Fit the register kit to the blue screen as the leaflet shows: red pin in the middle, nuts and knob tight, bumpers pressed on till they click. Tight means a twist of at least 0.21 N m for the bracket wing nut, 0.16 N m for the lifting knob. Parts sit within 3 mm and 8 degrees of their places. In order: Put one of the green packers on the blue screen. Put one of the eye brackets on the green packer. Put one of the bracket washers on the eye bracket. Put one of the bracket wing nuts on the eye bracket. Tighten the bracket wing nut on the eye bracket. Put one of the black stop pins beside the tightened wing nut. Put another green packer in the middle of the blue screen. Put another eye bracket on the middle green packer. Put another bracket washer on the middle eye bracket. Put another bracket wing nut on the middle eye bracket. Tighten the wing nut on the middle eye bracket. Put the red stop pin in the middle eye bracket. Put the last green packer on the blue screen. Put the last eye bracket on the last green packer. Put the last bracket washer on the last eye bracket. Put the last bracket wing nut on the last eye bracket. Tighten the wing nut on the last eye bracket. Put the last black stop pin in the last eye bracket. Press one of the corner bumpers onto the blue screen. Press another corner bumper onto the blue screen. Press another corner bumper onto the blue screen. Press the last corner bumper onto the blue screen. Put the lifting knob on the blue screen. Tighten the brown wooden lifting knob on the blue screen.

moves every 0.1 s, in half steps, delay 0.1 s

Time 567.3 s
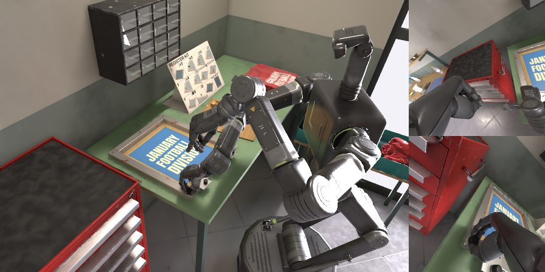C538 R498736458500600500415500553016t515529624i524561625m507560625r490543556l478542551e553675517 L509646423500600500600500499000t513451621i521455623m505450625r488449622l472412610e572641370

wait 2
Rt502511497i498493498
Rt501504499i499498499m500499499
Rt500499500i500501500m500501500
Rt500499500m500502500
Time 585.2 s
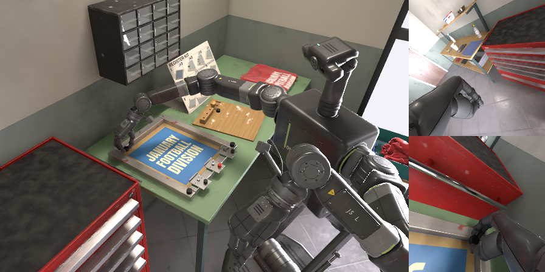C538 R425730513500600500421500439016t515531625i524562625m506561626r490543556l478542551e514666555 L530646341500600500587500549000t513451621i521455623m505450625r488449622l472412610e612641328

R458496504
R459498502
R463500503
R465500503
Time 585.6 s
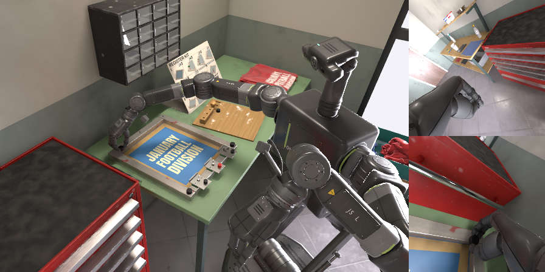C538 R418730513500600500421500439016t515531625i524562625m506561626r490543556l478542551e509668549 L530646341500600500587500549000t513451621i521455623m505450625r488449622l472412610e612641328

R469502504
R473502503
R480504500
R484504501
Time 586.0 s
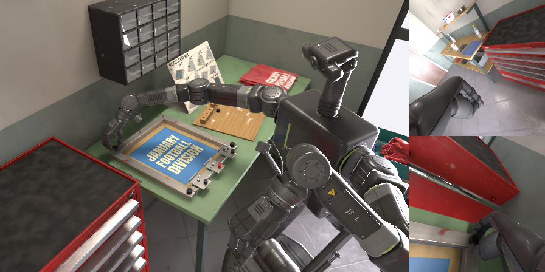C538 R411731514500600499421500439016t515531625i524562625m506561626r490543556l478542551e504670539 L530646341500600500587500549000t513451621i521455623m505450625r488449622l472412610e612641328

R490504500
R494504501
R498504500
R500504500
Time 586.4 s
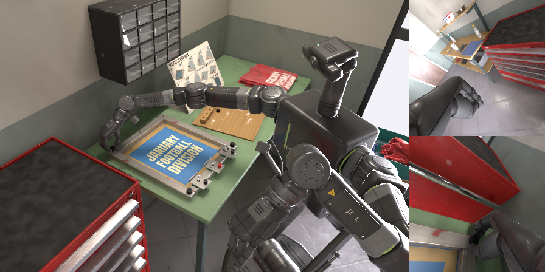C538 R409732514500600500421500439016t515531625i524562625m506561626r490543556l478542551e502671534 L530646341500600500587500549000t513451621i521455623m505450625r488449622l472412610e612641328

hold
hold
hold
R504498499
R504502499
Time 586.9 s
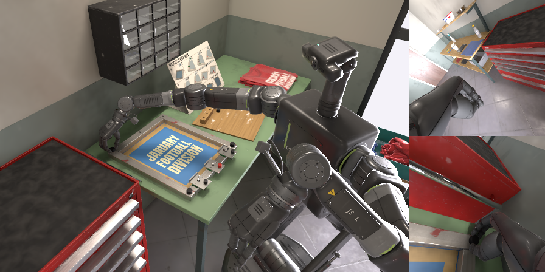C538 R408733514500600500421500439016t515531625i524562625m506561626r490543556l478542551e502672532 L530646341500600500587500549000t513451621i521455623m505450625r488449622l472412610e612641328

R504504501
R502504500
hold
hold
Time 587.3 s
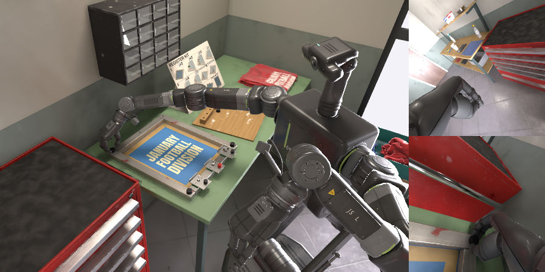C538 R408734514500600500421500439016t515531625i524562625m506561626r490543556l478542551e502672532 L530646341500600500587500549000t513451621i521455623m505450625r488449622l472412610e612641328

R502500498
hold
hold
Rt499513496
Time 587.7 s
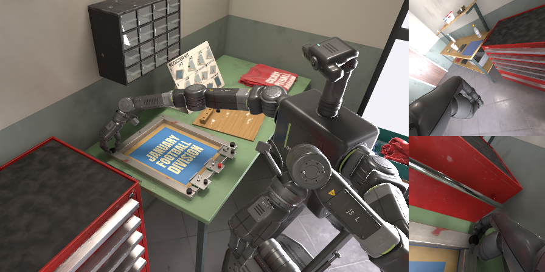C538 R408735514500600500421500439016t514531625i524562625m506561626r490543556l478542551e502672532 L530646341500600500587500549000t513451621i521455623m505450625r488449622l472412610e612641328

hold
hold
R502500500
R502502500
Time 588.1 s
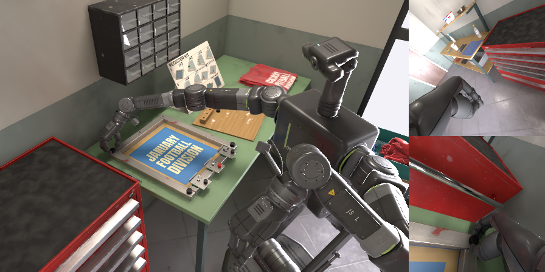C538 R408735514500600500421500439016t514530625i524561625m506561626r490543556l478542551e502672532 L530646341500600500587500549000t513451621i521455623m505450625r488449622l472412610e612641328

R502504500
R502506500
R502506500
hold
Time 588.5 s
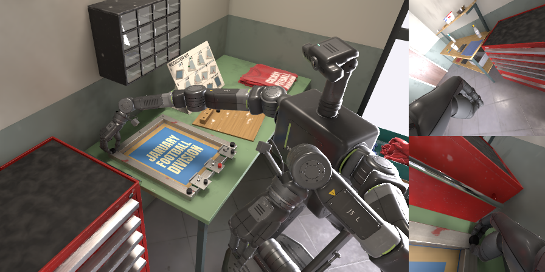C538 R408735514500600500421500439016t514530625i524561625m506561626r490543556l478542551e501673531 L530646341500600500587500549000t513451621i521455623m505450625r488449622l472412610e612641328

hold
R502500502
R502496502
R502494502
